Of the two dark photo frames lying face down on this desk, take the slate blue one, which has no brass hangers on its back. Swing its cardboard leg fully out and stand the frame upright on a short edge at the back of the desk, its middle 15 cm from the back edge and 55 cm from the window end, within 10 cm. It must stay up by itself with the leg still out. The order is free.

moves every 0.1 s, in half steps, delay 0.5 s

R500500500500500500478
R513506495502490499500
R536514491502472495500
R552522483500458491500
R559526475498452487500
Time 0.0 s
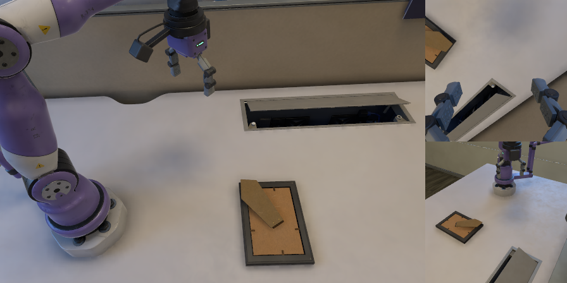C550 R489586360500600500427500568082

R562530464494450488500
R563532457489448488500
R561534451485448488500
R559536443480450488500
R552538435478452491500
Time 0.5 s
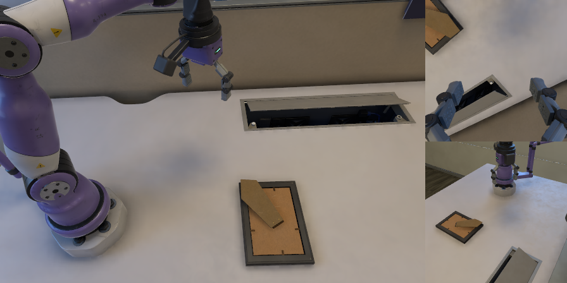C550 R499590356505600501410504544063

R548540431474452493500
R543542426471452497500
R537546423469454500500
R531556424468456503500
R525566425470460506500
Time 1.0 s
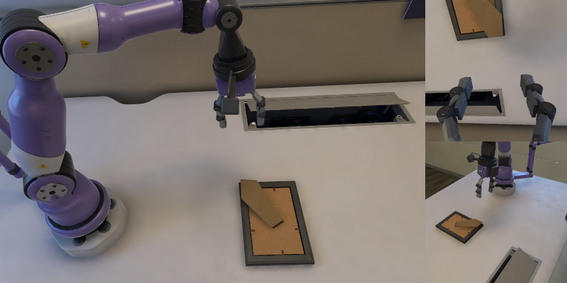C550 R515599342515599492401515496060

R516572438477470507500
R506572463488480504500
R500552482496490500500
R499522494
hold
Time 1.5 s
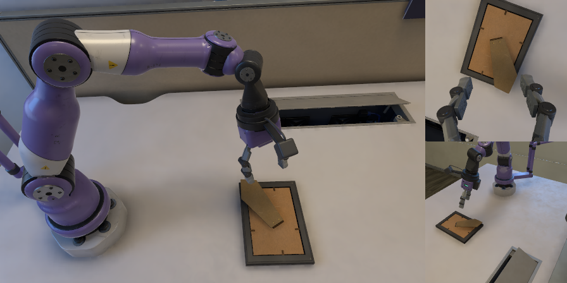C550 R525614321520594474412505452060

hold
R500502500
R506522504
R512540505501498502500
R512544505
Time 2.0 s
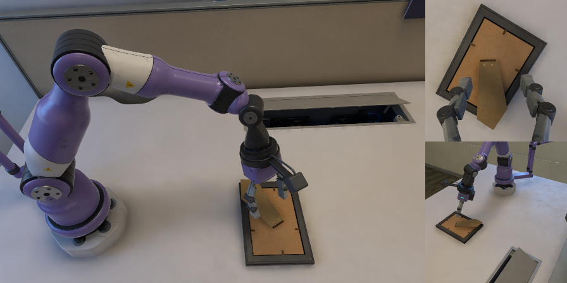C550 R526625316521593470417501444060

R510540502
R507534501
R504530500
R504526500
R504522498
R502512499
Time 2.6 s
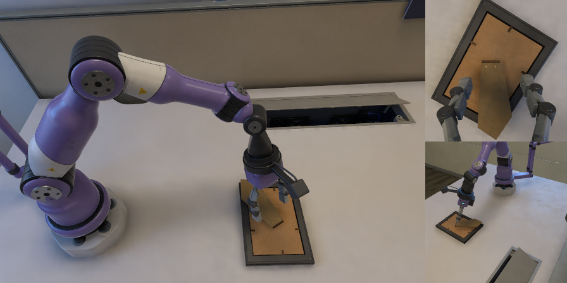C550 R528634317520593471417500444060

R500504500
hold
R500500500500500500460
R500500500500500500460
R500500500500500500460
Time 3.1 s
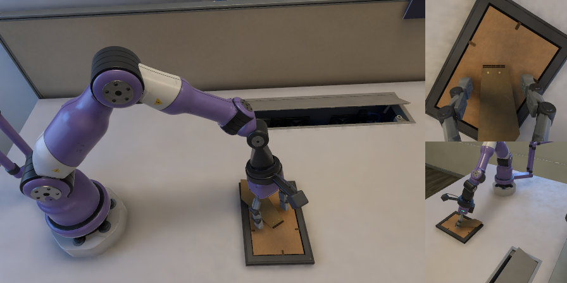C550 R529641316520593471417500443060

hold
hold
R500500500500500500460
R500502500500500500490
R500502500500500500490
R500502500500500500490
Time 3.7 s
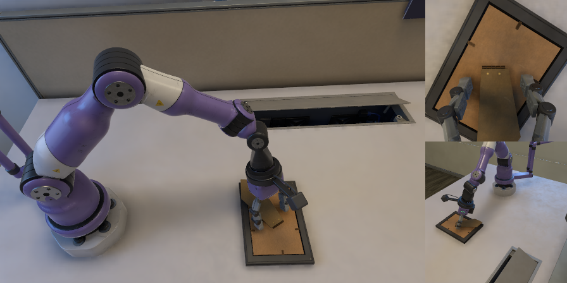C550 R529641316520593471418500443051

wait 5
R499474503
R500444509500498500500
R502424521500488500500
R502416535500474500500
R502422557500460500500
R499434577500450500500
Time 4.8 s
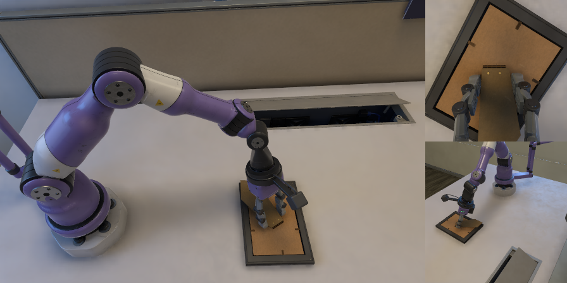C550 R529641316520593471418500443039

R490450590500450500500
R483466598500452500500
R475480602500456500500
R468488601500460500500
R464494597496460496500
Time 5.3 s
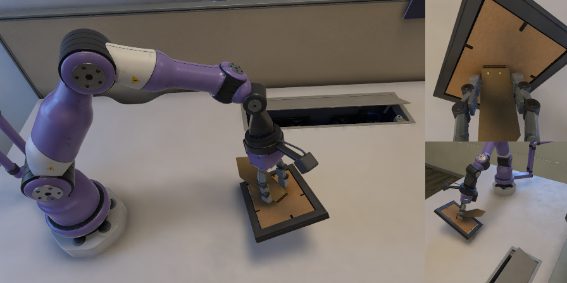C550 R529620327527593477433500425039

R466500591489458488500
R474504576480460479500
R481504559475464472500
R482506554475464468500
R481508555477464464500
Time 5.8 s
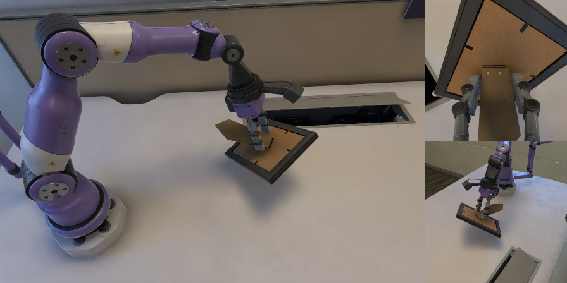C550 R523613354535593489470499404039

R479510556477468463500
R477510552478472462500
R474512547478476462500
R472512543480482461500
R470512538481486463500
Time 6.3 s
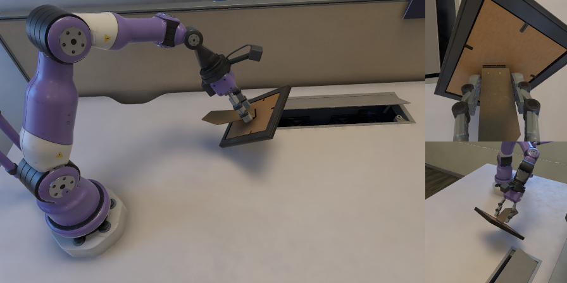C550 R516614373561578487504481402039

R470514533483490466500
R466520531486494473500
R463522528491494482500
R477514516
R493504504499500498500
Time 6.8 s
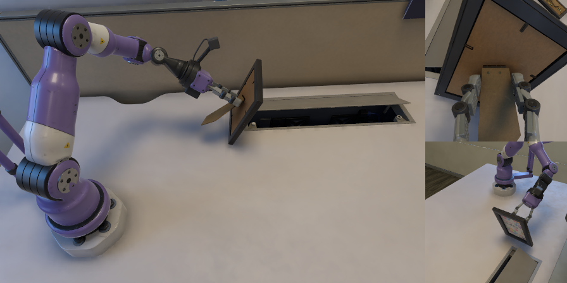C550 R509618386588547490514456411039

hold
hold
R483502497
R464504496
R459504494
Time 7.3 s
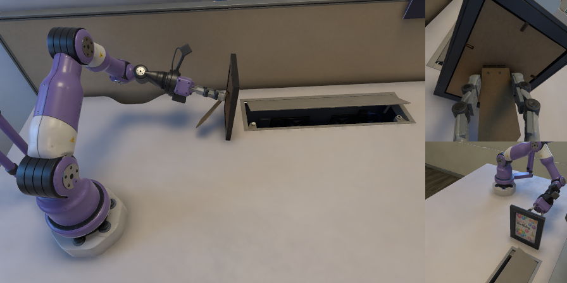C550 R501622393595529492509446416039

R463506494
R465508493
R468508494
R470508495
R474508497
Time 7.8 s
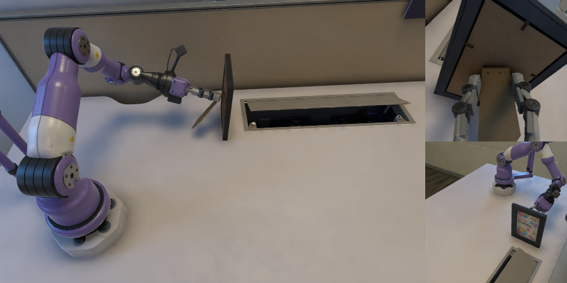C550 R496622392595529492509446416039

R486506498
hold
hold
R500502500500500500524
hold
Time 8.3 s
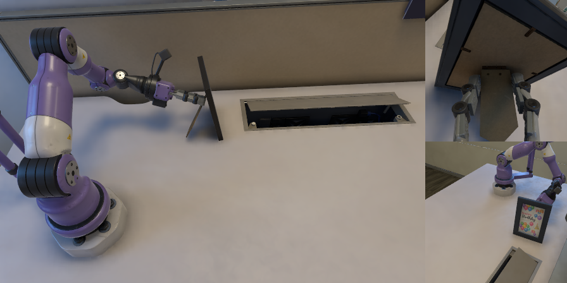C550 R487624391595529492509446416039

hold
hold
hold
hold
hold
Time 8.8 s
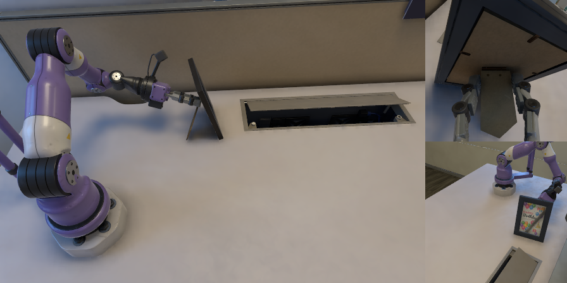C550 R486624391595529491509447416039

hold
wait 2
R497496499
R479486502500496504500
R460476505501494506500
R452464502504492507500
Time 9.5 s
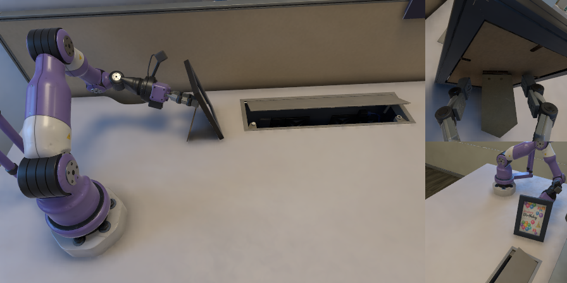C550 R486625391595529492509446416063

R450454498505492509500
R448446495503492510500
R452444493502494508500
R472462494
hold
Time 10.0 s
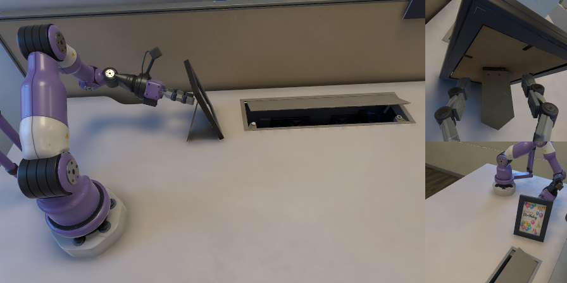C550 R480621391594532495514447416063

R500498500500500500500
hold
hold
hold
hold
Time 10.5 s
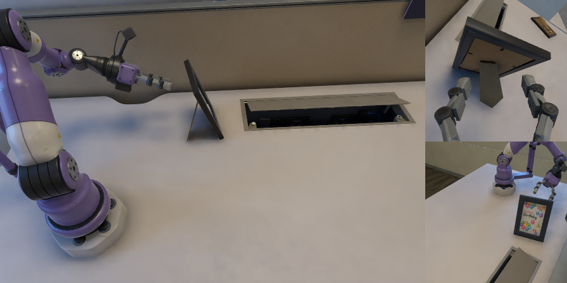C550 R469609390592539501522450416063

hold
hold
hold
hold
hold
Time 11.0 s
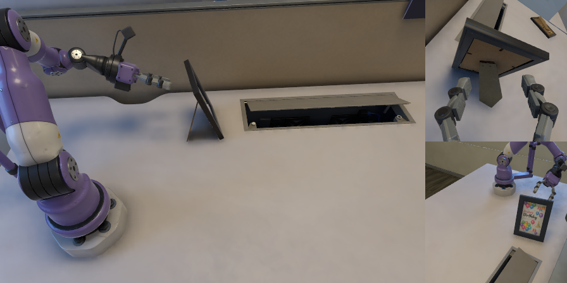C550 R469609390592539501522450416063

hold
hold
hold
hold
hold
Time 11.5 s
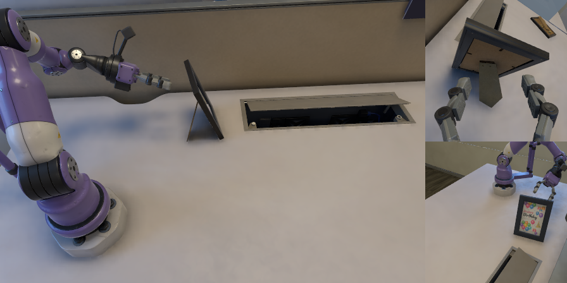C550 R469609390592539501522450416063

done
